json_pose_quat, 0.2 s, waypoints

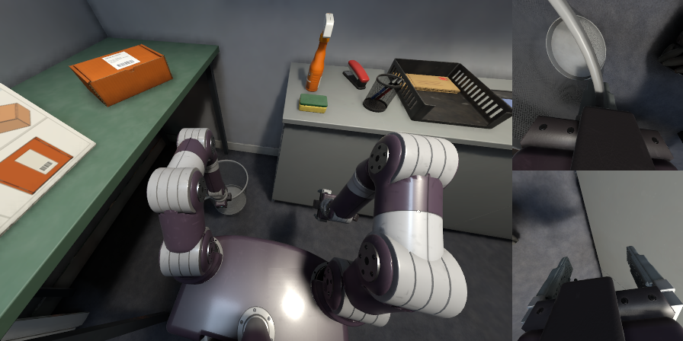R 373 -191 427, 51 0 -86, 86 -1 51, 94. L 361 256 273, 18 4 -98, -95 -24 -18, 11. Base. Head 12 54. Camera 13 15 1110, 57 12 -81, 20 -98 0
{"right": {"position": [0.373, -0.191, 0.427], "rotation": [0.186, 0.684, 0.679, 0.191], "gripper": 0.094}, "left": {"position": [0.361, 0.256, 0.273], "rotation": [0.073, -0.785, 0.612, -0.057], "gripper": 0.011}, "base": [0.000, 0.000, 0.000], "head": [0.202, 0.949]}

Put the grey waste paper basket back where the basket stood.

{"left": {"position": [0.347, 0.252, 0.274], "rotation": [0.073, -0.785, 0.612, -0.062], "gripper": 0.000}, "base": [0.000, 0.000, -0.001]}
